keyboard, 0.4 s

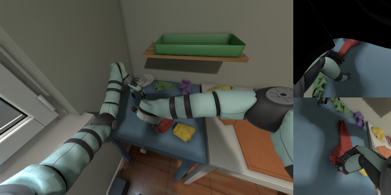R 5 461 271, -22 96 -14, 67 26 70, 0, tips 14 35 103, 17 49 105, 4 48 104. L -84 417 449, 0 100 0, -96 0 29, 40, tips 13 -13 104, 18 -65 105, 4 -66 105. Base. Head 17 29. Camera 1259, -5 68 73, 100 8 0

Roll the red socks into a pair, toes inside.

R> d18 r5 w17 k10 j8 x1 L> x1
